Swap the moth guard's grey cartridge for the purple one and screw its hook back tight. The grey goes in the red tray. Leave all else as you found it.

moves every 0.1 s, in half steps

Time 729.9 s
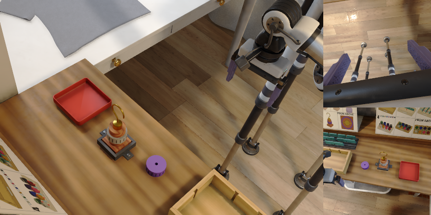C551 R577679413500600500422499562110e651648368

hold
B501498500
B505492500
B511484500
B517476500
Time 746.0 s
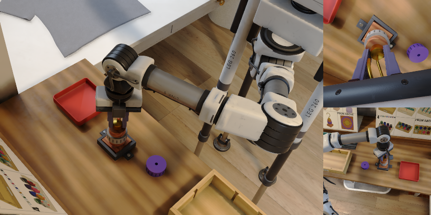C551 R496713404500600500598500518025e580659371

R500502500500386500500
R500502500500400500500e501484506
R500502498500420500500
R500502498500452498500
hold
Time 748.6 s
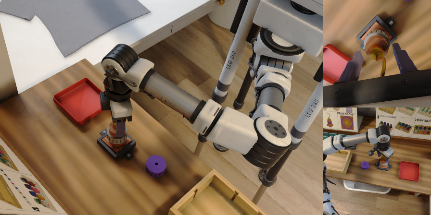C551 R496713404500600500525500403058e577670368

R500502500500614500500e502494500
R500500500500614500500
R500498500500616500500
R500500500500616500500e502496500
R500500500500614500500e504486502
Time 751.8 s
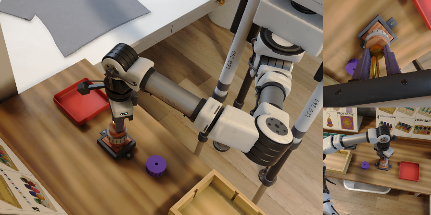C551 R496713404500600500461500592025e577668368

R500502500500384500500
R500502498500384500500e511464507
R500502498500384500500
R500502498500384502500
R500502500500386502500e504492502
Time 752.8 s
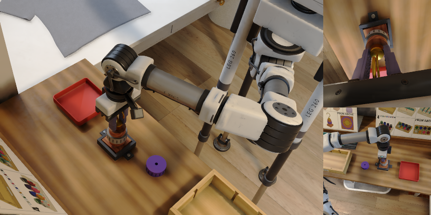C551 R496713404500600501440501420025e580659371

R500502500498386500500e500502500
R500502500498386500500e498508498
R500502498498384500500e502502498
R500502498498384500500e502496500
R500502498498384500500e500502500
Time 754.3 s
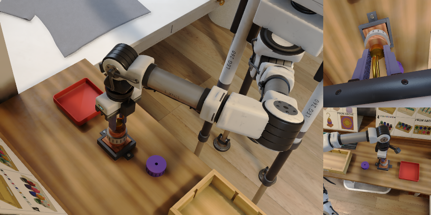C551 R496713404500600500572500569025e580658371

R500502500500452500500
hold
hold
hold
R500504500500500500533
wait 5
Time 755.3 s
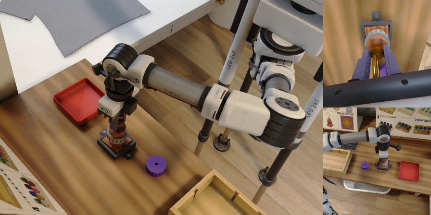C551 R496713404500600500555500583025e580656372

hold
hold
hold
R500498500
R500498500500526500500
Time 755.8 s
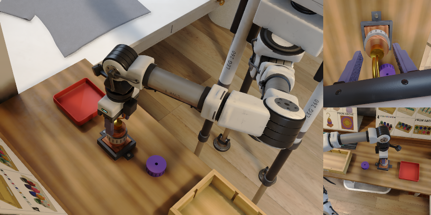C551 R496713404500600500555500583058e580656372

R500498500500568500500
R500500500500602500500e489536489
R500500500500614500500
R500500500500616500500
R500500500498614500500
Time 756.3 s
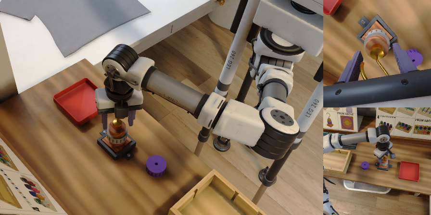C551 R496713404500600500599500514058e579664369

R498500500498614500500
R498502500500616500500
R500500500500616500500e493534493
R500500500500616500500e498510498
R500500500500614498500
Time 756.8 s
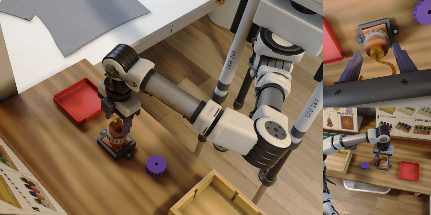C551 R496713404500600500570500428058e577670368

R500500500500614500500
R500502500500616500500e498504500
R500500500500616500500e504486502
R500498500500614500500
R500500500500614500500e500502500
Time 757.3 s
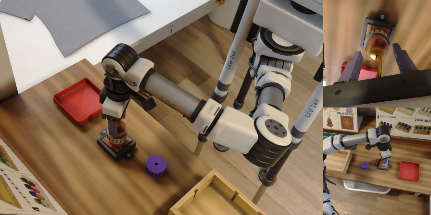C551 R496713404500600500463500407058e577670368

R500502500500616500500e504492500
R502500500500616500500
R502498500500616500500e498502500
R500502500500616498500e500494502
R500500500500614500500
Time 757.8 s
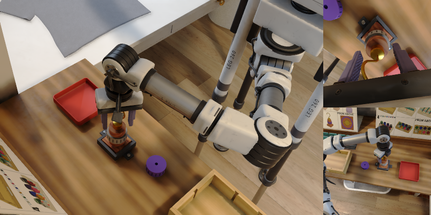C551 R496713404500600500403500475058e577669368

R500500500500614500500
R500500500500616500500e500494502
R498500500500616500500
R500498500500614500500e498502500
R500502500500614500500e500492502
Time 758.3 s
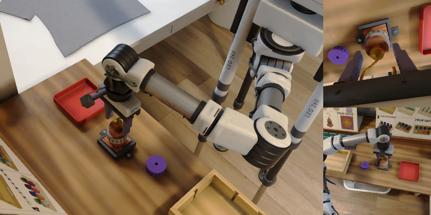C551 R496713404500600500437500578058e577671368

R500500500498616500500
R500498500498616500500
R500500500500600500482
R500500498500570500500
R500498500500540500500
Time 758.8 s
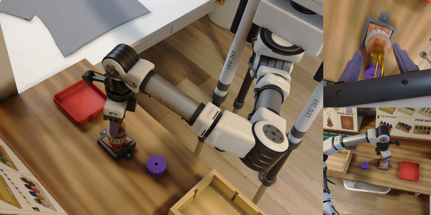C551 R496713404500600500519500598058e576673367

hold
hold
hold
R500500500500500500473
hold
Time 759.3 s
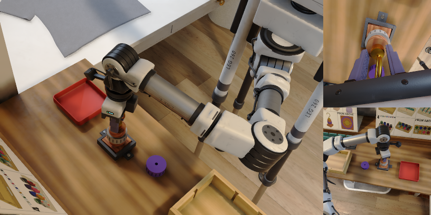C551 R496713404500600500530500595026e576674368

hold
hold
R500500500500488500500
R500500500500466500500
R500500500500436500500
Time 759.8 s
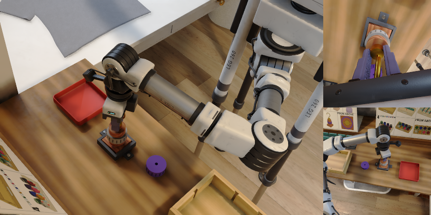C551 R496713404500600500524500597024e576673368

R500500500500408500500
R500502500500390500500
R500502500500386500500e509468505
R500502500502384500500
R500502498502384500500
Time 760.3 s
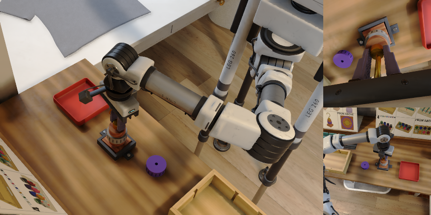C551 R496713404500600500432500573024e578666369

R500502500500384500500
R500502500500386500500
R500502500500386500500e507476507
R500502498500384502500e502494502
R500502498500384500500
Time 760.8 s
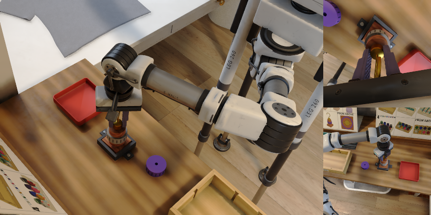C551 R496713404500600500402500478024e579659371

R500502498500384500500e500506498
R500502500498384502500
R500502500498384500500e498506498
R500502498500386500500e500508496
R500502498500386500500
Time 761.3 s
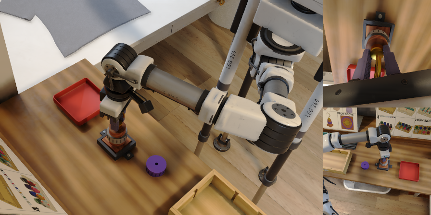C551 R496713404500600500470500405024e579660371

R500502500498396502500e500504498
R500502500498418500500
R500502498500448500500
hold
R500502500498494500500
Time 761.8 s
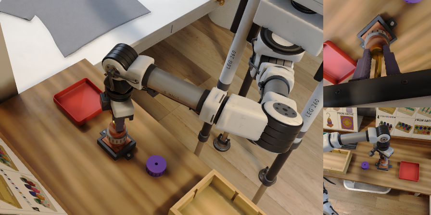C551 R496713404500600500531500405024e580659371

hold
hold
R500502498
R500502498500502500534
hold
hold
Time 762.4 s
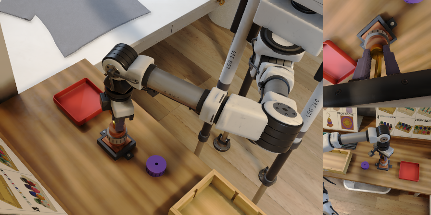C551 R496713404500600500532500405024e580659371

hold
hold
hold
hold
hold
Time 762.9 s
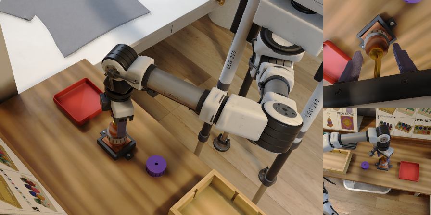C551 R496713404500600500531500405058e580659371

R500500500500518500500
R500500500500552500500
R500500500500582500500
R500500500500602500500
R500500500500612500500
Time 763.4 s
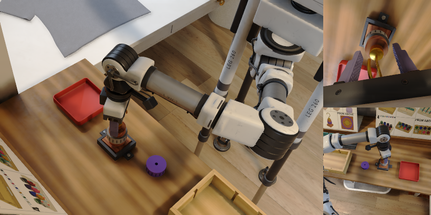C551 R496713404500600500470500405058e579663369

R500500502500614500500e489538493
R500500500500614500500
R500500500500616500500
R500500500500616500500e498502500
R500500500500616500500e500492502
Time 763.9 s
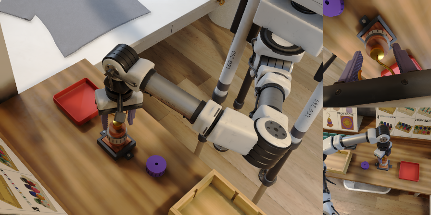C551 R496713404500600500405500469058e577670368

R500500500498614500500
R500500500500614500500e498498502
R500500500500616498500e500492502
R500498498500616500500
R500502500500616500500e500500500
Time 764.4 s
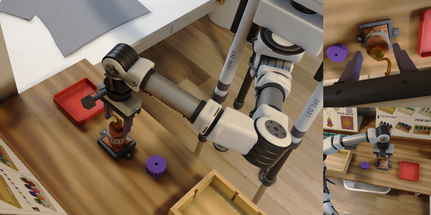C551 R496713404500600500425500566058e577670368

R500502500500614500500e502492502
R500498500498614500500
R500500500500616500500
R500500500500598500482
R500500500500564500500
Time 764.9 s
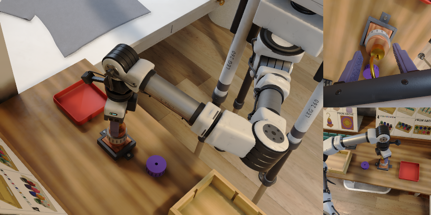C551 R496713404500600500515500599058e577673368

R500498500500532500500
R500500500500512500500
hold
hold
R500500500500500500473
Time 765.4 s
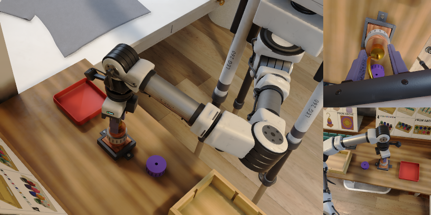C551 R496713404500600500530500595033e576674367

hold
hold
hold
R500500500500482500500
R500500500500452500500
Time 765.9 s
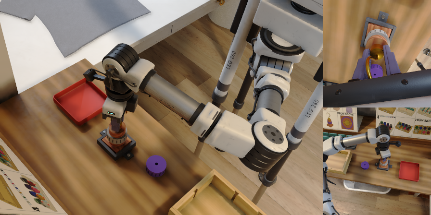C551 R496713404500600500521500598025e576673368

R500500500500424500500
R500500500500402500500
R500500500500390500500
R500500500500384500500
R500500500500384500500
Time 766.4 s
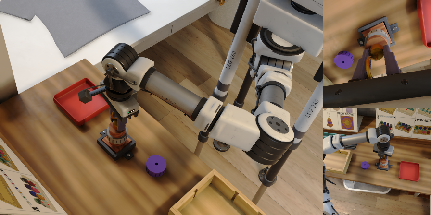C551 R496713404500600500434500575024e578667369

R500500500500384500500
R500500498500384500500
R500500498500386500500
R500500498500386500500e505476507
R500500500498384500500e502492502
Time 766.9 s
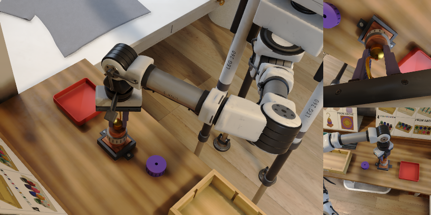C551 R496713404500600500402500481024e579660371

R500502500498384500500
R500502500498384502500e500504498
R500500498500384502500
R500502498500386500500e502498500
R500502498500386500500e500502500
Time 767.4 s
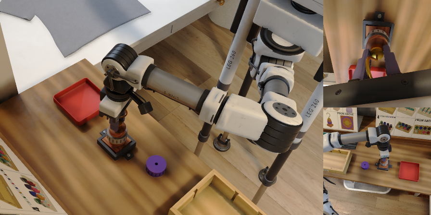C551 R496713404500600501457501410024e580659371

R500502500498384500500e500498500
R500502500498384500500e498506498
R500502500498384500500
R500502498500384500500e500506498
R502502498500384500500e500504498
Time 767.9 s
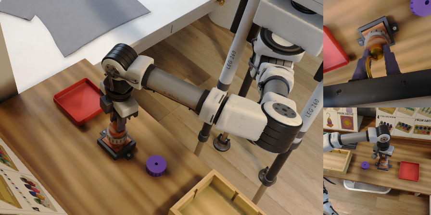C551 R496713404500600501565501424024e580659371

R502502500498386500500e500500500
R500502500498386500500e498502500
R500502500500384500500
R500502500500384500500e500500500
R500502500500384500500e498502500
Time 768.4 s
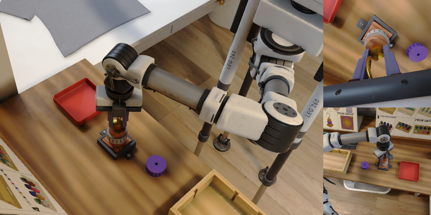C551 R496713404500600500598500518024e580659371

R500502500500384500500
R500502500500394500500
R500502500500408500500
R500498500500434500500
R500490500500468500500e502490504
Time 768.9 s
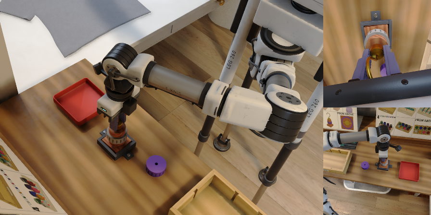C551 R496712404500600500556500583024e581653373

R500486500
R500490500
R500496500
hold
hold
R489486489500506500500
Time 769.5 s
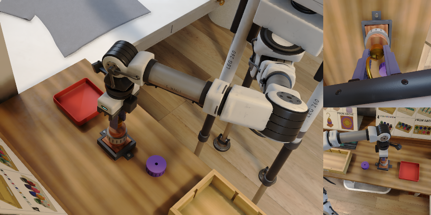C551 R496711404500600500556500583024e581653373

R473476473500512500500
R450482448500522500500
R432500429500530500500
R430526429500534500500
R443552441498536500500
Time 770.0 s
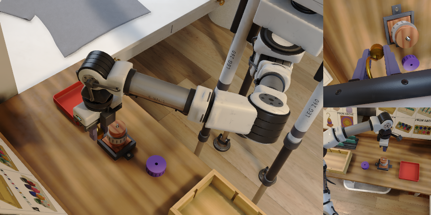C551 R485708392500600501569499572024e571658374

R466582466498536502500
R486602486500532502500
R496596498500524502500
R500576500500518502500
R502550502
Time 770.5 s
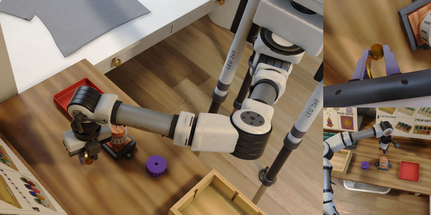C551 R478732386500600500587500549024e568670372

R500530500500504500500
R500514500
hold
hold
R500500500500500500534
hold
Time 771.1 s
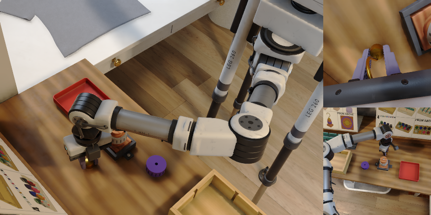C551 R479736386500600500588500548024e568672371

hold
hold
hold
hold
hold
hold
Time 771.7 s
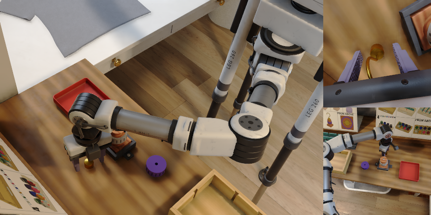C551 R479736386500600500588500548058e568672371

R500474500500500500520
R500446500e502482504
R500414500
R502398502
R512394514
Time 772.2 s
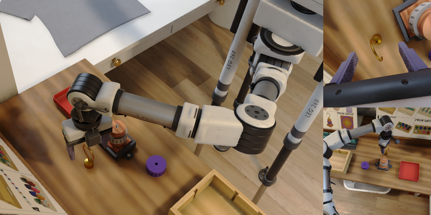C551 R479717386500600500588500548078e568665373

R527406529
R550442550
R568482569
R570518571
R557540559
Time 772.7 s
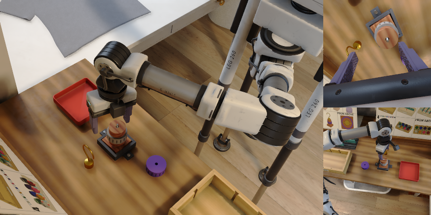C551 R493709401499600499588501548078e578656373

R534564536e518524484
R512578514e500540484
R502572500
R500552500
R500526500
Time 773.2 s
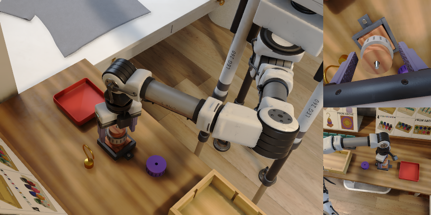C551 R496725404500600500588500548078e579663369

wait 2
R500500500500500500460
R500500500500500500460
R500500500500500500460
hold
R500500500500500500460
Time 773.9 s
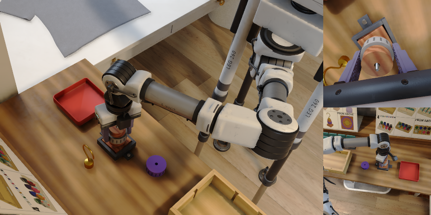C551 R496725404500600500588500548057e579663369

R500500500500500500460
R500500500500500500490
R500500500500500500490
R500500500500500500490
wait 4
R500480500
R500458500
R500442500
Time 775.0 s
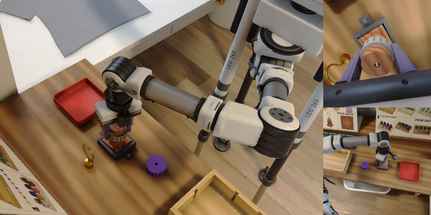C551 R496723404500600500588500548054e580661370

R500438500
R498436502
R493440509
R476458531
R459478554
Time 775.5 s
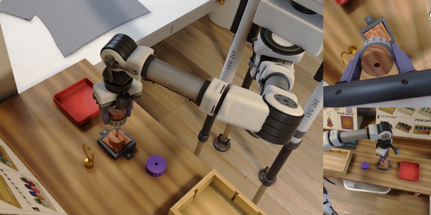C551 R494706407500600500588500548054e578654373

R450494567
R447498570
R447500570e429504534
R447500570
R449504570
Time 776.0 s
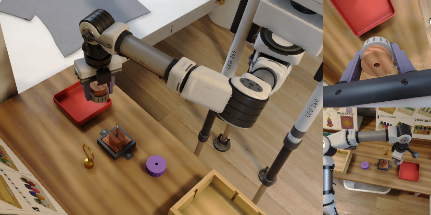C551 R480705425500600500588500548054e560654382

R449510570
R452526563
R459546554
R473566537
R485574520
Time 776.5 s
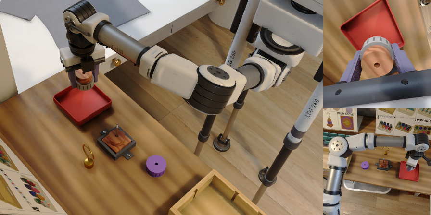C551 R469715440500600500588500548054e545657392

R495564507
R498546502
R500524500
hold
hold
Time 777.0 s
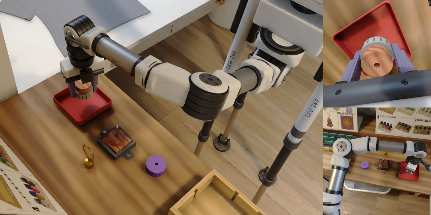C551 R468725441500600500588500548054e544662391

R500500500
R500504500
R498518496
R497532492
R495538491
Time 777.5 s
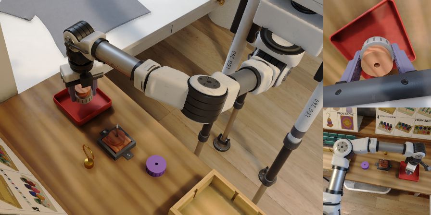C551 R468730440500600500588500548054e543664390

R495536491
R498530496
R500522498
hold
hold
